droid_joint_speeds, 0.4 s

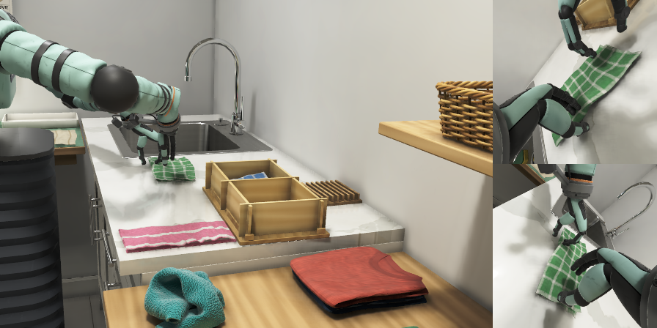R joints 62 49 -73 101 88 -49 9, 447 -66 59, 0 0 -100, 38 93 0, 44, tips 13 11 104, 18 67 105, 3 68 105. L joints 40 32 -58 111 49 -100 95, 424 61 20, -4 0 -100, -99 14 4, 24, tips 13 -21 105, 18 -58 105, 3 -58 105. Torso joints 361. Base. Camera 167 -1450 443, 33 90 -27, 94 -34 3

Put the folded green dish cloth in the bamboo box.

[0.03, -0.15, 0.05, -0.31, 0.65, -0.17, -0.89, 0.46, 0.000, 0.000, 0.000, 0.000, 0.000, 0.000, 0.000, 0.000, 0.000, 0.00, 0.02, 0.03, 0.06, 0.05, -0.06, 0.01, 0.70, 0.000, 0.000, 0.000, 0.000, 0.000, 0.000, 0.000, 0.000, 0.000, 0.000, 0.000, 0.000, 0.000]
